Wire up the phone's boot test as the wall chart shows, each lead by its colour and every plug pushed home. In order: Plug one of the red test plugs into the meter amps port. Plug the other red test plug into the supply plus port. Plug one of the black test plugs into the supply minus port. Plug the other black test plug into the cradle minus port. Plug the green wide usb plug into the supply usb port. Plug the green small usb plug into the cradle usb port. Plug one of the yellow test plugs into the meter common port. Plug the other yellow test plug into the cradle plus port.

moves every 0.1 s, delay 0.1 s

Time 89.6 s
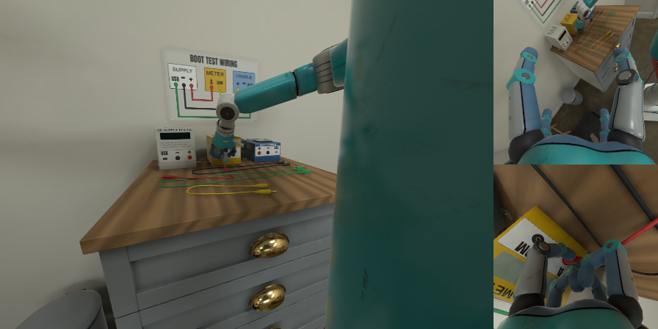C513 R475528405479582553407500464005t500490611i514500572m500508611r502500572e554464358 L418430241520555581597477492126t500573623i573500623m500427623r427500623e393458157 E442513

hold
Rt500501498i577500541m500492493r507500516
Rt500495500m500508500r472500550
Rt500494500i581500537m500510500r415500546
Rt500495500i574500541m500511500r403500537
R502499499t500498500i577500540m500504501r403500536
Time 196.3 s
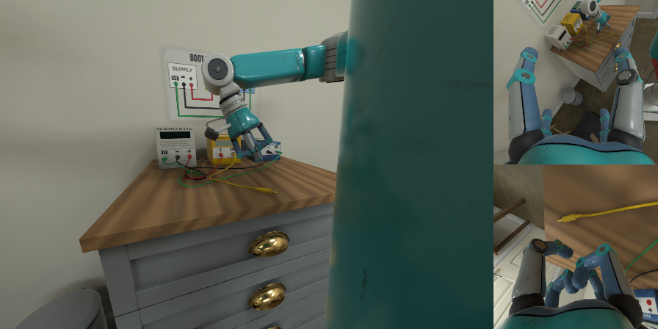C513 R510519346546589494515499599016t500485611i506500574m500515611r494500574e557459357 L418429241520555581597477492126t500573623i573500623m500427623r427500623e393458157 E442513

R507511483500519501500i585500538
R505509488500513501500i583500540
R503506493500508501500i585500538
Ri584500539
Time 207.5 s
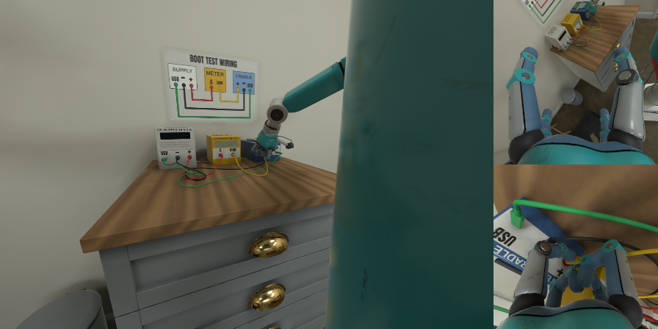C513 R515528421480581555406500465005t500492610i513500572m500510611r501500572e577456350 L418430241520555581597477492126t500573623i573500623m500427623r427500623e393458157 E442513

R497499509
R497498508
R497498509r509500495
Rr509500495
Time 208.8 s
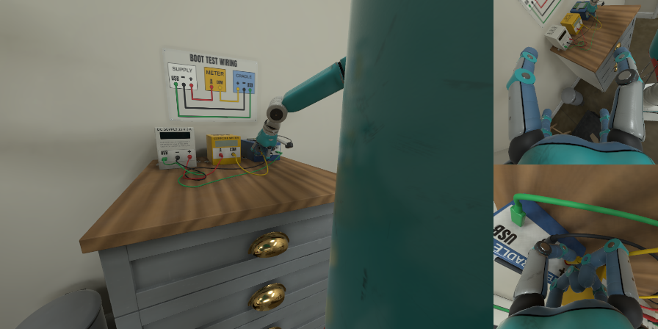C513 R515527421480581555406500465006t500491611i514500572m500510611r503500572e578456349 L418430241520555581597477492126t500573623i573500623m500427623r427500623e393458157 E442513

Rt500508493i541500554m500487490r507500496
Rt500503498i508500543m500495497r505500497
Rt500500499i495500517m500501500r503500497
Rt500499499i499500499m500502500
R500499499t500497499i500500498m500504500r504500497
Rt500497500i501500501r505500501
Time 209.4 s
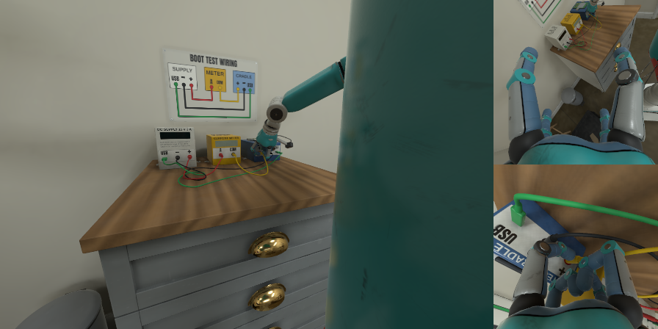C513 R515527421480581555406500465010t500489611i514500567m500513611r502500566e577456349 L418430241520555581597477492126t500573623i573500623m500427623r427500623e393458157 E442513

Rt500496500i497500518r502500525
Ri513500546r469500556
Ri548500554r434500558
R501498498t500499501i567500546r423500549
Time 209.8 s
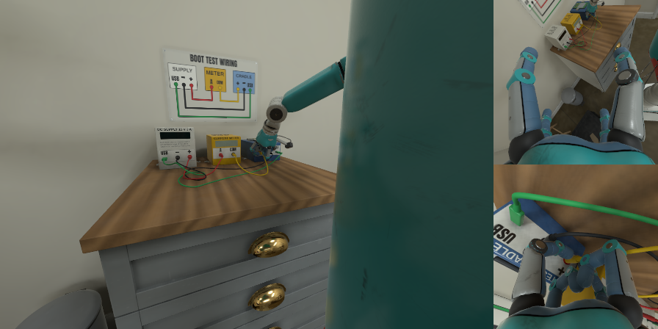C513 R514527421480581555406500465015t500486610i512500574m500515611r500500573e577456349 L418430241520555581597477492126t500573623i573500623m500427623r427500623e393458157 E442513

R502497497t500499501i577500540
R502494494i582500537r423500547
R503491491i576500542r418500544
R504487491i581500538r415500542
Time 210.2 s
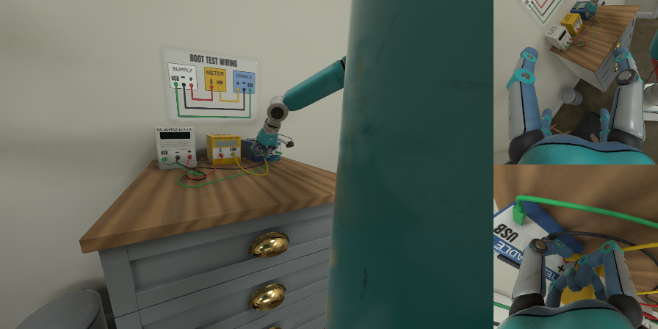C513 R515526419480581555406500465017t500485611i511500574m500515611r499500574e579454348 L418430241520555581597477492126t500573623i573500623m500427623r427500623e393458157 E442513

R504484490i579500540r413500541
R504483489499500500500r412500540
R505484488498500500500i579500540
R505484488497500500500i581500539r411500539
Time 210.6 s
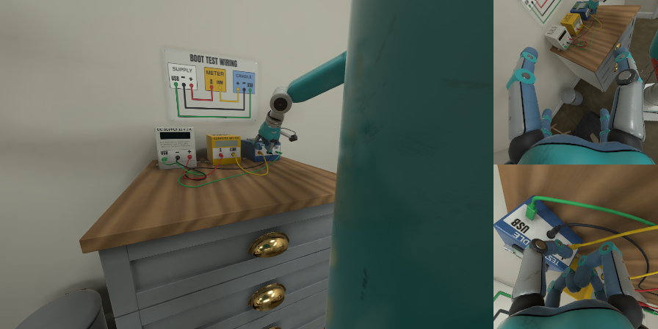C513 R517519414480581554406500465016t500485611i509500574m500515611r497500574e583451345 L418430241520555581597477492126t500573623i573500623m500427623r427500623e393458157 E442513

R505485489498500499500r413500540
R503491493499500499500i579500541r408500536
R501496497i585500536
hold
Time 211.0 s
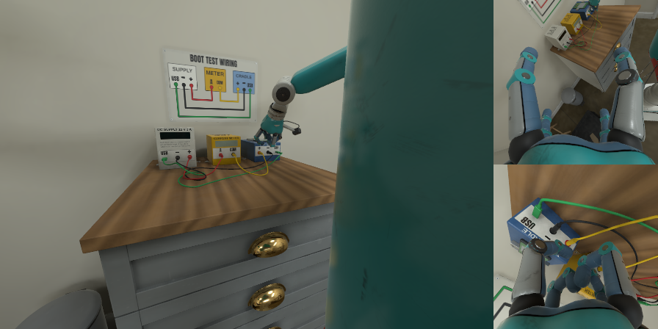C513 R518515411481583553406500465016t500485611i509500574m500515611r497500574e585450343 L418430241520555581597477492126t500573623i573500623m500427623r427500623e393458157 E442513

Ri583500538
R501498499t500496500i582500539m500504500r412500539
R503492493499500500500t500488501m500512500
R506485486498500500500t500482503i580500540m500520505
R509478479498500499500t500481509m500523511
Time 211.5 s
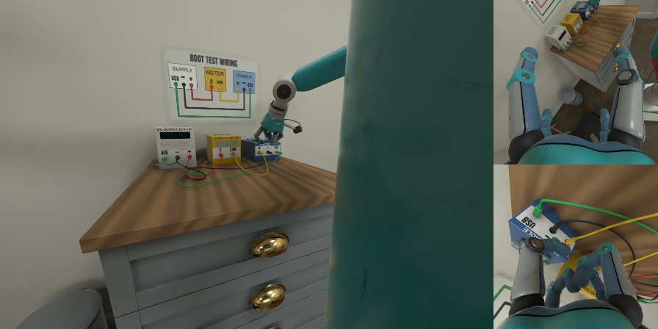C513 R519512408481584551406500465036t500475613i508500574m500524612r496500574e587448341 L418430241520555581597477492126t500573623i573500623m500427623r427500623e393458157 E442513

R510473473497500499500t500474510i587500536m500526510
R512469469496500499500t500475508i584500538m500529507
R513467467496500499500t500473503i583500539m500530502e519494479
R512469470496500499500t500478501i587500535m500525500
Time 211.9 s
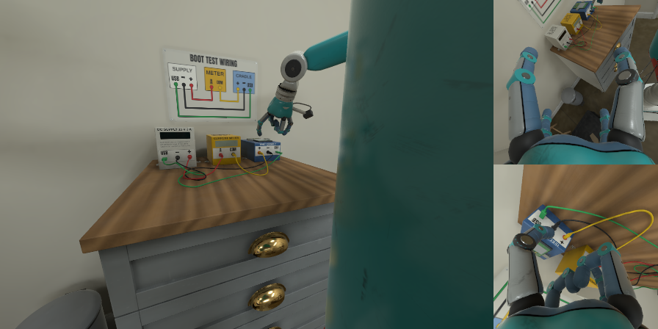C513 R524500395482586548406500465100t500444623i508500574m500557624r496500574e595445332 L418430241520555581597477492126t500573623i573500623m500427623r427500623e393458157 E442513

R509475475497500499500t500483500i586500536
R507482482497500499500i583500539
R505487488i581500540m500502500
R503493494i587500536
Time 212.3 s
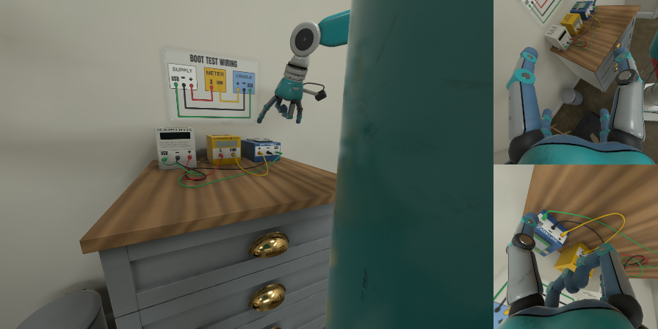C513 R528492387484588544406500465126t500428623i506500574m500573623r495500574e599444327 L418430241520555581597477492126t500573623i573500623m500427623r427500623e393458157 E442513

Ri585500538
Ri589500535r412500537
Rt500499500i587500536r415500539
Rt500499500i582500540
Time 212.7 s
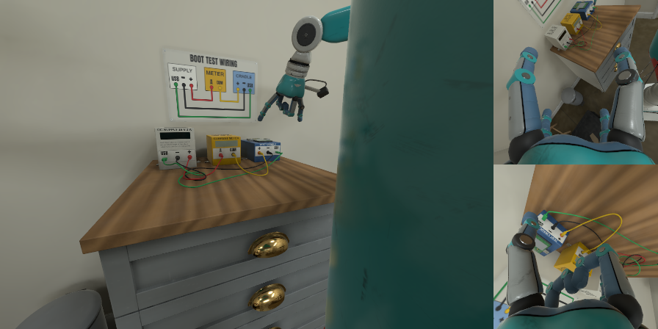C513 R528492386484588544406500465126t500427623i506500574m500573623r494500574e599443327 L418430241520555581597477492126t500573623i573500623m500427623r427500623e393458157 E442513

Rt500501500i588500536
Rt500501500i584500539
Ri589500535r411500535
Rr415500539
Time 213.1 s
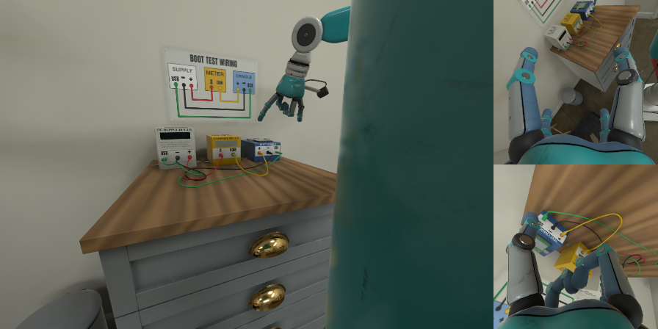C513 R528492387484588544406500465126t500428623i506500574m500573623r494500574e599444327 L418430241520555581597477492126t500573623i573500623m500427623r427500623e393458157 E442513

Rr417500541
Rr413500537
Rr416500539
Rr412500537
Rr415500539
Rr417500541
Rr415500539
Rr417500540
Rr413500537
Rr416500539
Rr412500537
Rr415500539
Rr411500535
Rr415500539
Rr417500541
Rr415500539
Rr416500540
Rr413500537
Rr416500539
Rr412500537
Rr415500539
Rr411500535
Rr415500539
Rr417500541
Rr415500539
Rr416500540
Rr413500537
done
